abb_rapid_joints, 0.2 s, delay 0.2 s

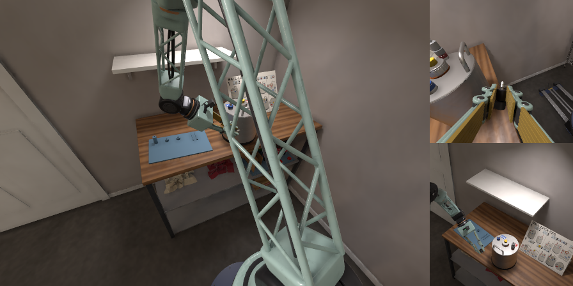R joints -9 31 122 -58 63 -4, 612 -171 173, -10 -78 -61, -87 37 -33, 23. Torso joints 20. Camera 57 176 658, 69 -31 -66, -41 -91 0
MoveAbsJ [-8.6,31.0,122.4,-58.3,63.2,-4.1], vmax, fine, tool0;
g_MoveTo 23.3;
Set_torso [20.0];

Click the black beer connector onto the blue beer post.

MoveAbsJ [-12.1,33.2,126.3,-75.9,80.2,-5.0], vmax, fine, tool0;
g_MoveTo 15.2;
